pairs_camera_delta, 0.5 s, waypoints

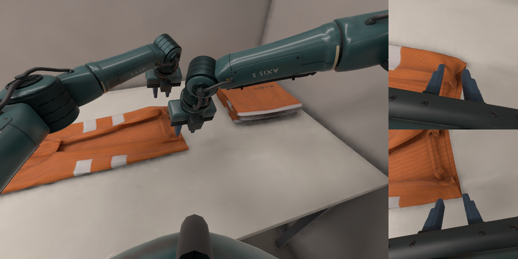R -27 0 508, -21 48 85, 93 -16 32, 36. L -123 -134 647, -24 37 90, 94 -13 31, 33. Base. Head 0 43. Camera 1242, 0 -73 -68

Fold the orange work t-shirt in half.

R: position x=-15 y=+5 z=-5 | L: position x=+0 y=+0 z=+0 | base forward=+8 left=-15 turn_left=+0.0 | head pan=+0.0 tilt=-0.1
